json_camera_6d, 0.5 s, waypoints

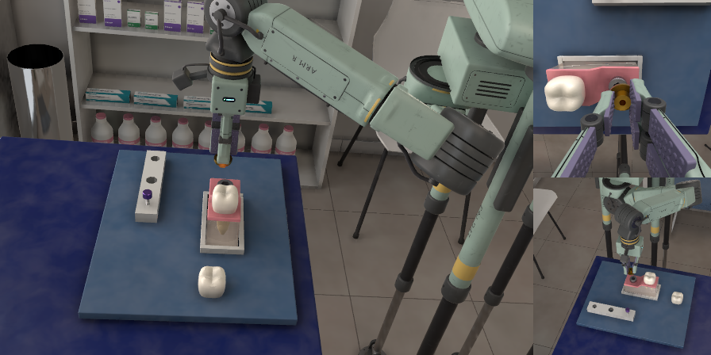R -70 -47 975, -11 78 62, -4 -63 78, 15. Camera 725, 11 -78 -62
{"arm": {"position": [-0.070, -0.047, 0.975], "rotation": [-0.993, -0.065, -0.098, -0.036, -0.625, 0.780], "gripper": 0.015}}

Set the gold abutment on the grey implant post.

{"arm": {"position": [-0.065, -0.034, 0.978], "rotation": [-0.993, -0.070, -0.090, -0.027, -0.625, 0.780], "gripper": 0.000}}
